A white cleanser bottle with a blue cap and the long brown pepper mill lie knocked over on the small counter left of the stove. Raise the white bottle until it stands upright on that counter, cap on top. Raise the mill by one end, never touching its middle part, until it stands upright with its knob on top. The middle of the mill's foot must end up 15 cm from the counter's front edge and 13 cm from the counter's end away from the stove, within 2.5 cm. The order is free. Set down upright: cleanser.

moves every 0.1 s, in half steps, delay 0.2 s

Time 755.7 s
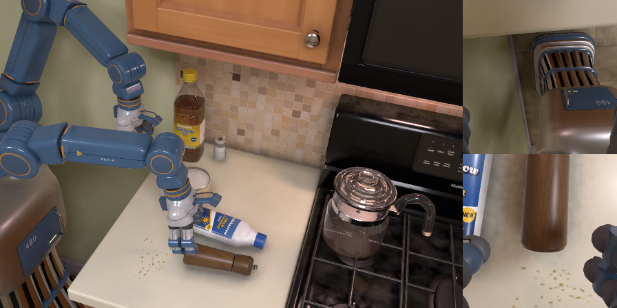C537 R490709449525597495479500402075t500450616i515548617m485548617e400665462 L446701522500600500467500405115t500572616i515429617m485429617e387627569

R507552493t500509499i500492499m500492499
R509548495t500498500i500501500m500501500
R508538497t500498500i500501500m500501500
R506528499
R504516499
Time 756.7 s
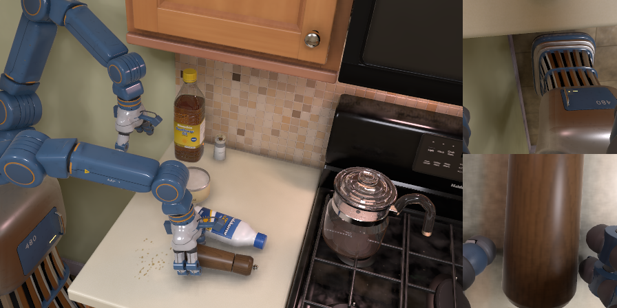C537 R492725447525597495480500402066t500455616i515544617m485544617e402670460 L446701522500600500467500405115t500572616i515429617m485429617e387627569

Rt500503500i500497500m500497500
Rt500505500i500495500m500495500
hold
Rt500505500i500495500m500495500
Rt500505500i500495500m500495500
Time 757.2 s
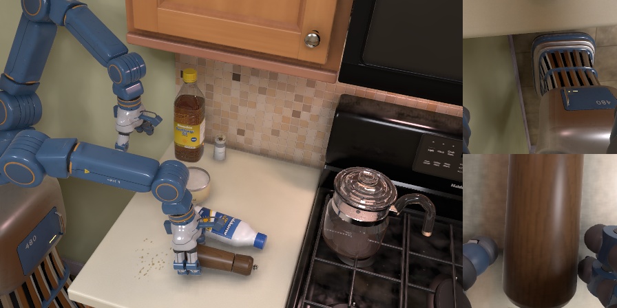C537 R492725447525597495480500402062t500457616i515541617m485541617e402670460 L446701522500600500467500405115t500572616i515429617m485429617e387627569

Rt500505500i500495500m500495500
Rt500505500i500495500m500495500
Rt500505500i500495500m500495500
Rt500501500
Rt500502500i500499500m500499500
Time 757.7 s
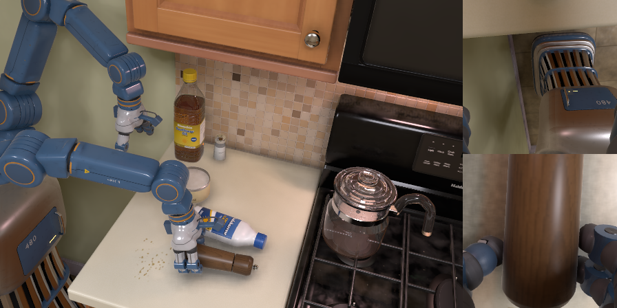C537 R492725447525597495480500402051t500463616i515536617m485536617e402670460 L446701522500600500467500405115t500572616i515429617m485429617e387627569

Rt500506498i500496499m500496499
Rt500511497i500493498m500493498
R498500500
R494498499t500511497i500492498m500491498
R490496501t500510497i500491498
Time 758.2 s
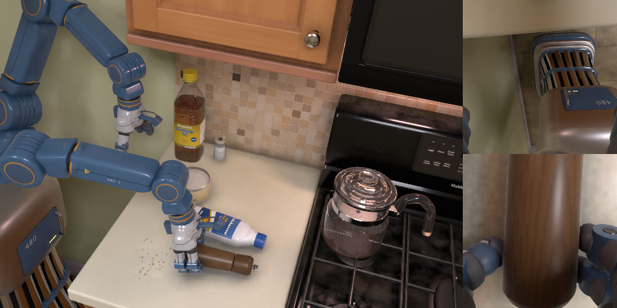C537 R492725447525597495480500402047t500465616i515534617m485535617e402670460 L446701522500600500467500405115t500572616i515429617m485429617e387627569

R478496501
R465496501
R452494499
R443496500
R439498501
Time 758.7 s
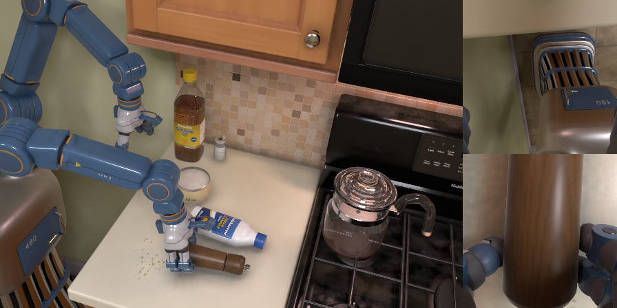C537 R486725447525597495480500402046t500465616i515534617m485534617e398662460 L446701522500600500467500405115t500572616i515429617m485429617e387627569

R441500500
R449500501
R460500500500500500500
R474500500
R486500500
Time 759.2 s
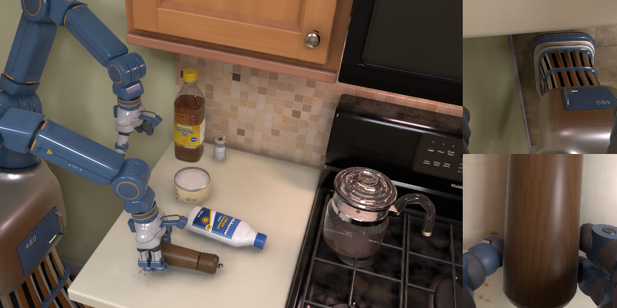C537 R471725447525597495480500402046t500465616i515534617m485534617e386646458 L446701522500600500467500405115t500572616i515429617m485429617e387627569

hold
hold
hold
hold
Rt500507498i500493498m500493498
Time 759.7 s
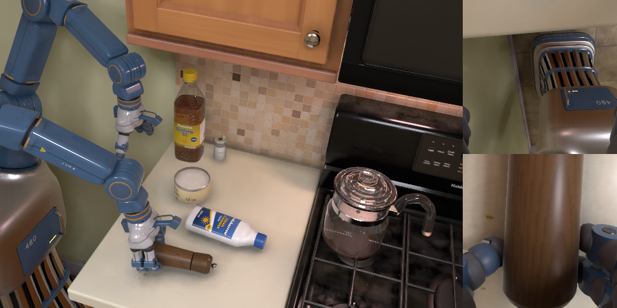C537 R469725447525597495480500402046t500465616i515534617m485534617e383644458 L446701522500600500467500405115t500572616i515429617m485429617e387627569

Rt500502500i500498500m500498500
R498496500t500499500i500501500m500501500
Rt500499500
R498494502t500498500i500502500m500502500
R498488502t500498500i500502500m500502500
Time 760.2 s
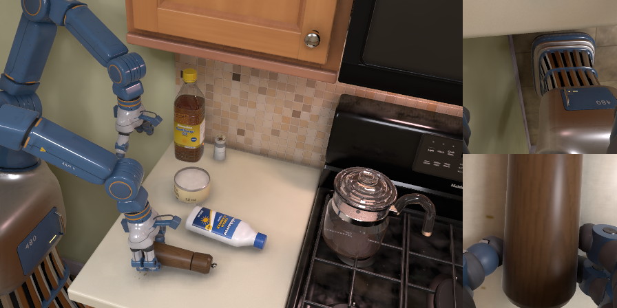C537 R468725447525597495480500402049t500464616i515535618m485535618e383644458 L446701522500600500467500405115t500572616i515429617m485429617e387627569

R494474501t500494500i500506500m500506500
R490460501t500487500i500511500m500511500
R492450501t500487500i500511500m500512500
R502444500498500498500t500491500m500509500
R521454497499500496500
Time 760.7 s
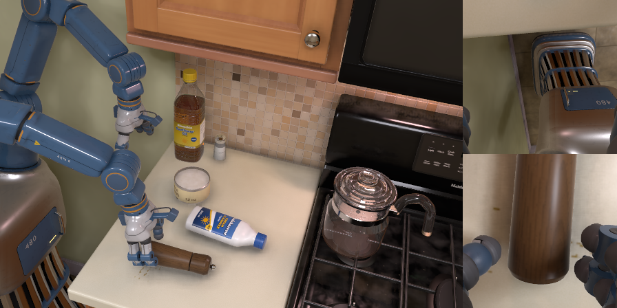C537 R467720447525597495480500402059t500459616i515540618m485540618e381641458 L446701522500600500467500405115t500572616i515429617m485429617e387627569

R544466490499500494500
R567482483499500492500m500501500
R579494483499500492500
R573500484499500492500
R559500486497500492500
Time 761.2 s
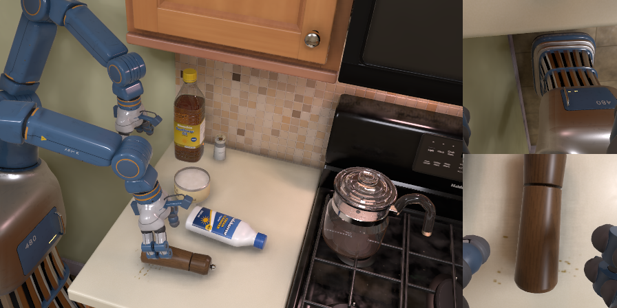C537 R479708444531595494480500402076t500450616i515548618m485549618e384645459 L446701522500600500467500405115t500572616i515429617m485429617e387627569

R536498491
R519498497501500496500
R508500499
R502500500
hold
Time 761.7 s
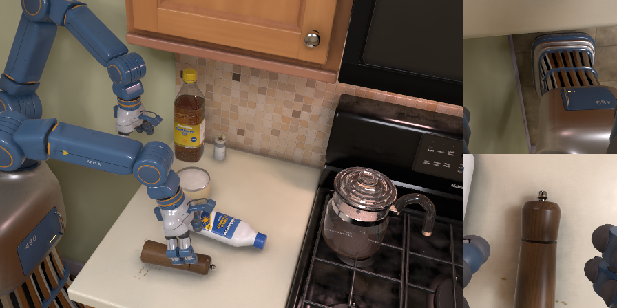C537 R490709442535593493480500402076t500450616i515548618m485549618e395657458 L446701522500600500467500405115t500572616i515429617m485429617e387627569

hold
R500506500500500502500t500502500i500498500m500498500
R504516499499502504500t500505500i500495500m500496500
R510532497501504504500
R515546496501504506500t500505500i500495500m500495500
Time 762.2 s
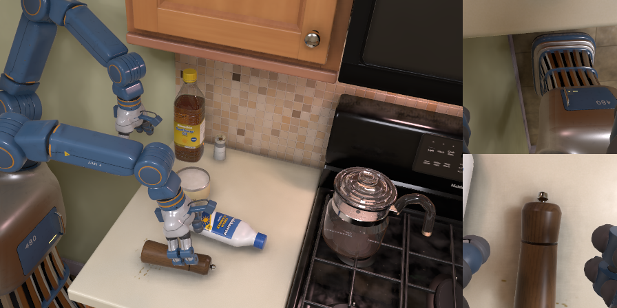C537 R490709442535594493480500402076t500450616i515548618m485549618e395658459 L446701522500600500467500405115t500572616i515429617m485429617e387627569

R515552496t500505500i500495500m500495500
R515550496500502502500m500495500
R512538498t500506499i500495499m500496499
R508528497t500501500i500499500m500498500
R504516499
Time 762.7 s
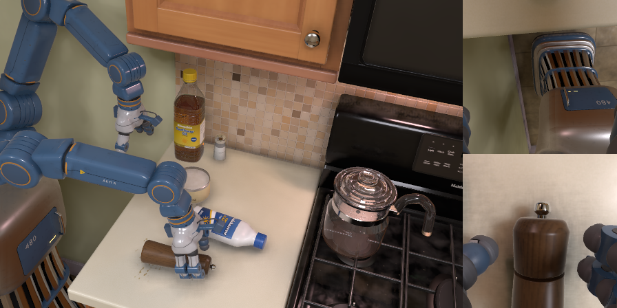C537 R495722441530595493477500403062t500457616i515541618m485542618e401669459 L446701522500600500467500405115t500572616i515429617m485429617e387627569

R502508500t500499500
hold
hold
Rt500503500i500497500m500497500
Rt500505500i500495500m500495500
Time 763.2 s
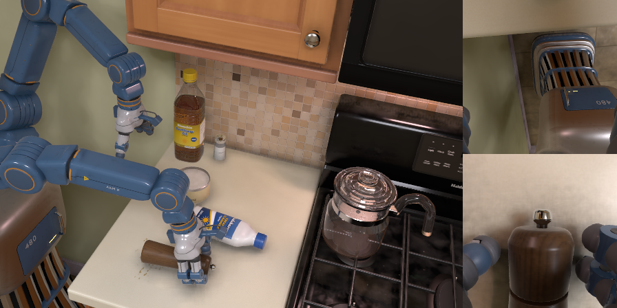C537 R496726441531595492477500403060t500458616i515540618m485541618e403673459 L446701522500600500467500405115t500572616i515429617m485429617e387627569

Ri500495500
Rt500505500i500494500m500495500
Rt500505500i500494500m500494500
Rt500505500i500494500
Rt500505500i500494500m500494500
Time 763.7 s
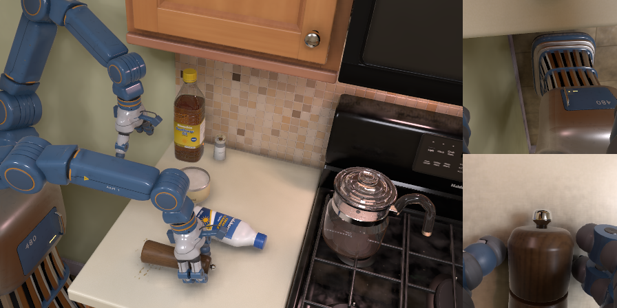C537 R496726441531595492477500403051t500463616i515535618m485537618e403673459 L446701522500600500467500405115t500572616i515429617m485429617e387627569

Rt500505500i500494500m500494500
Rt500500499i500499500m500494500
Rt500499500m500494500
Rt500501500i500497499m500499500
Rt500511497i500490497m500493497
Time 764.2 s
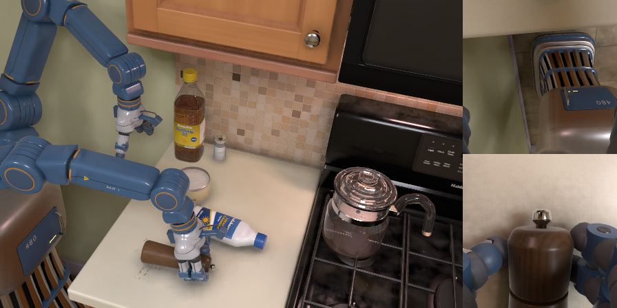C537 R496726441531595493477500403041t500467616i515531618m485530618e403673459 L446701522500600500467500405115t500572616i515429617m485429617e387627569

Rt500520492i500484494m500487494
Rt500525487i500479491m500481491
hold
R498496500500500498500i499479491
R498490500499500494500
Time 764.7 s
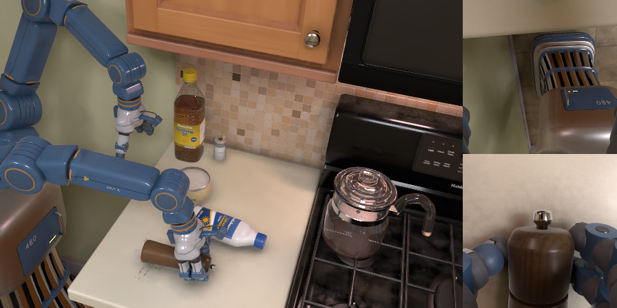C537 R496726441531595493477500403037t500469615i516530617m484528617e403673459 L446701522500600500467500405115t500572616i515429617m485429617e387627569

R494480501498500488500t500522489
R490470503495500479500
R483460504492500469500
R479454505491500462500
R473452506490500460500
